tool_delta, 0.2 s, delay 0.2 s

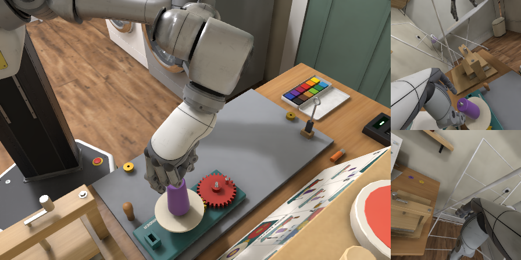R -492 361 276, 0 100 0, 27 0 -96, 104, tips 9 -10 133, 25 112 135, 7 113 135, -11 113 131. L -51 460 345, 2 100 0, 70 -2 71, 31, tips 13 -17 134, 16 -82 136, 7 -47 72, -11 -45 65. Camera 651, -2 71 70, 100 3 0

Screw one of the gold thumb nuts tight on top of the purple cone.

R500500500500500500500 L500500488500500500507t499504500i500494500m499500507r500501505
